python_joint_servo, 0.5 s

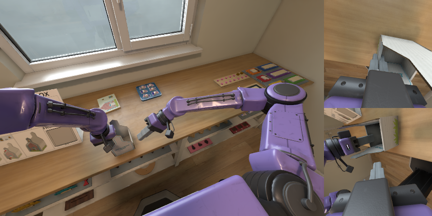R joints 102 55 65 123 -34 -37 38, 396 -19 136, -7 82 -57, 4 -57 -82, 0. L joints 145 -9 15 114 5 -36 35, 441 129 62, 0 1 -100, 9 -100 -1, 6. Torso joints 669. Base. Head -19 49. Camera 123 -25 622, 62 -21 -75, -33 -95 0
right.servo_j([1.783, 0.966, 1.130, 2.140, -0.591, -0.646, 0.661])
right.gripper.move(0.000)
left.servo_j([2.537, -0.153, 0.267, 1.984, 0.083, -0.622, 0.616])
left.gripper.move(0.006)
torso.move(0.669)
base.move(0.000, 0.000, 0.000)
head.move(-0.331, 0.852)

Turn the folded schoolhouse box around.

right.servo_j([1.787, 0.971, 1.129, 2.145, -0.591, -0.647, 0.664])
left.servo_j([2.594, -0.133, 0.279, 1.997, 0.102, -0.683, 0.628])
left.gripper.move(0.000)
